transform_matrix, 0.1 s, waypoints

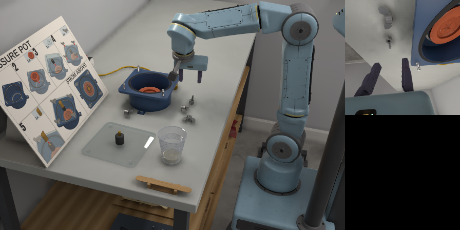R 424 9 95, 4 -26 -97, 99 15 0, 49. Camera 132 1173 732, 22 -81 -55, -96 -29 3
matrix: -0.142 0.989 0.042 0.424 0.955 0.148 -0.258 0.009 -0.262 0.003 -0.965 0.095; gripper: 0.049

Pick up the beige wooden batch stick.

matrix: -0.159 0.986 0.045 0.458 0.953 0.165 -0.256 0.043 -0.260 0.002 -0.966 0.126; gripper: 0.031
